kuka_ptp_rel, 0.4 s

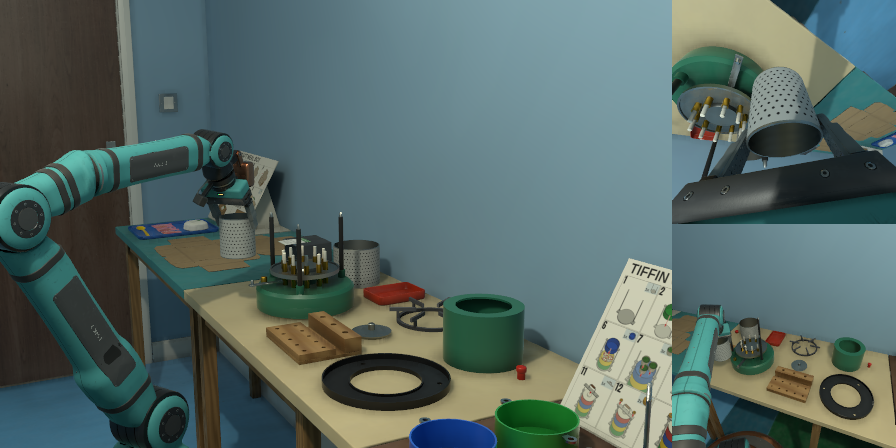R joints -12 -35 123 6 64 -12, 394 95 225, 44 20 -88, -40 92 1, 87. Camera -799 -1504 614, 68 71 -20, 72 -70 -2

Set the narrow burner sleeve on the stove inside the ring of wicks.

PTP_REL {A1 13.68, A2 4.57, A3 -5.86, A4 6.31, A5 3.52, A6 -14.04}
GRIP(77.2)
